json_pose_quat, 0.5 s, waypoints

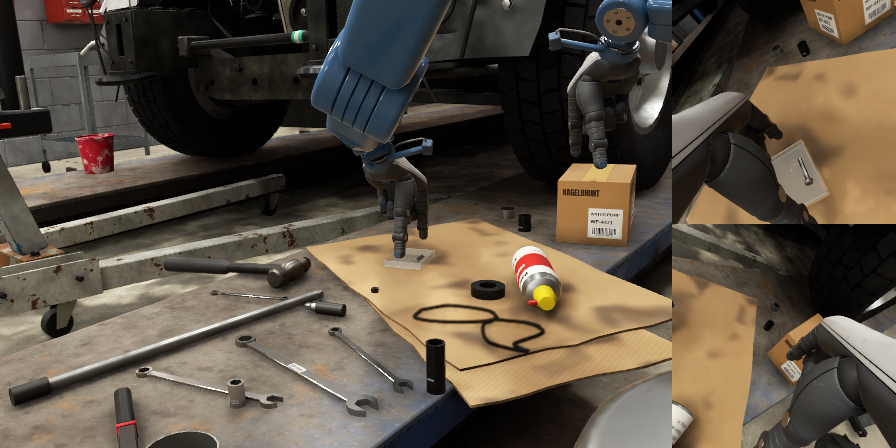R 826 33 236, 0 0 -100, 100 0 0, 97, tips 21 -16 175, 22 143 178, 9 62 106, -14 57 94, -30 55 85. L 899 358 59, -2 -6 -100, -93 36 0, 87, tips 22 9 177, 21 -137 179, 9 -62 106, -14 -57 94, -31 -55 85. Camera -429 388 426, 97 9 -24, 8 -100 -5
{"right": {"position": [0.826, 0.033, 0.236], "rotation": [0.000, 0.708, 0.707, -0.002], "gripper": 0.097, "thumb": [0.021, -0.016, 0.175], "index": [0.022, 0.143, 0.178], "middle": [0.009, 0.062, 0.106], "ring": [-0.014, 0.057, 0.094], "little": [-0.030, 0.055, 0.085]}, "left": {"position": [0.899, 0.358, 0.059], "rotation": [0.028, 0.565, -0.825, 0.019], "gripper": 0.087, "thumb": [0.022, 0.009, 0.177], "index": [0.021, -0.137, 0.179], "middle": [0.009, -0.062, 0.106], "ring": [-0.014, -0.057, 0.094], "little": [-0.031, -0.055, 0.085]}}

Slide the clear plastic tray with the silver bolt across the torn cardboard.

{"right": {"position": [0.825, 0.033, 0.236], "rotation": [0.000, 0.707, 0.707, -0.001], "thumb": [0.021, -0.015, 0.175], "index": [0.022, 0.148, 0.176], "middle": [0.008, 0.061, 0.106], "little": [-0.030, 0.054, 0.086]}, "left": {"position": [0.899, 0.358, 0.050], "rotation": [0.021, 0.566, -0.824, 0.020], "gripper": 0.088, "index": [0.021, -0.142, 0.178], "little": [-0.030, -0.055, 0.084]}}
